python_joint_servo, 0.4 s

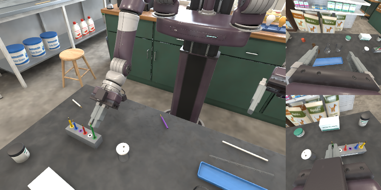R joints -1 56 37 61 2 -30 -1, 684 -181 97, 83 0 -56, 0 -100 0, 5. L joints 25 10 60 84 -51 -41 -159, 560 294 249, 85 -17 -49, -22 -98 -4, 94. Torso joints 835. Camera 941 133 542, -68 -34 -65, -46 89 1
right.servo_j([-0.017, 0.985, 0.646, 1.059, 0.029, -0.523, -0.012])
right.gripper.move(0.005)
left.servo_j([0.434, 0.169, 1.047, 1.464, -0.897, -0.716, -2.773])
left.gripper.move(0.094)
torso.move(0.835)

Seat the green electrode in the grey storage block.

right.servo_j([-0.022, 1.010, 0.642, 1.041, 0.043, -0.531, -0.028])
right.gripper.move(0.000)
